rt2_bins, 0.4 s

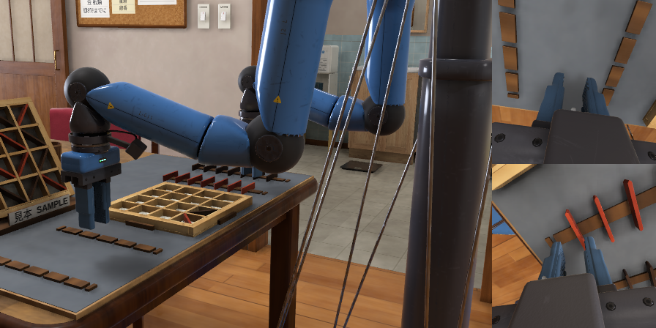R 377 -196 784, 0 1 -100, 96 -28 0, 27. L 417 318 802, 0 0 -100, 1 -100 0, 26. Base. Camera -249 1004 1120, 46 -86 -23, -88 -47 1

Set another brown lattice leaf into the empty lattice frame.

0 132 51 124 129 128 165 182 128 128 128 128 128 128 184 128 128 128
